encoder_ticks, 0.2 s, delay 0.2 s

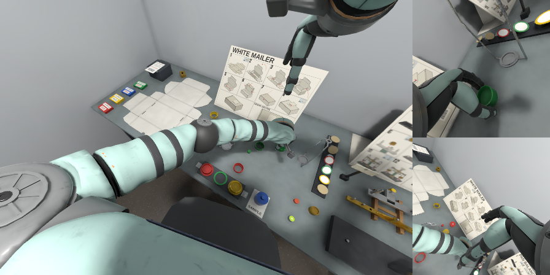R joints 132 58 -84 119 -117 99 -120, 406 -55 427, -1 0 -100, 100 -2 -1, 81, tips 13 -10 103, 18 89 104, 3 90 105. L joints 76 -9 -77 39 63 -47 44, 516 -204 21, 0 0 -100, -73 68 0, 53, tips 12 -6 104, 18 -72 106, 4 -72 105. Torso joints 262. Base. Head 17 52. Camera 118 21 596, 51 18 -84, 29 -96 -3
3548,2707,1087,3403,716,3180,687,81,13,-10,103,18,89,104,3,90,105,2918,1950,1172,2490,2762,1515,2547,53,12,-6,104,18,-72,106,4,-72,105,262,0,0,2048,2243,2635

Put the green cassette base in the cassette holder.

3548,2707,1087,3403,716,3180,687,81,13,-10,103,18,89,104,3,90,105,2918,1950,1172,2490,2762,1515,2548,38,12,-14,105,18,-63,106,4,-63,105,262,0,0,2048,2243,2635
